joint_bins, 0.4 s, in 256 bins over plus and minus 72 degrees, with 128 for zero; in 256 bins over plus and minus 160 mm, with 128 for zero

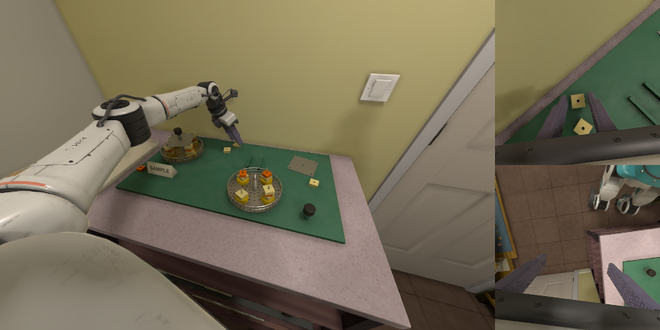R joints 147 52 -121 98 -55 103 -140, 399 -300 263, 0 0 -100, 0 100 0, 128. L joints 90 44 -93 42 -79 65 -22, 692 443 38, 41 -13 -90, -30 -95 0, 42. Torso joints 366. Base. Head 32 39. Camera 143 45 432, 66 41 -63, 52 -85 0

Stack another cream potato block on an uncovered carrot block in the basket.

128 128 128 128 128 128 128 255 124 128 128 127 129 125 126 84 128 128 128 128 128 128
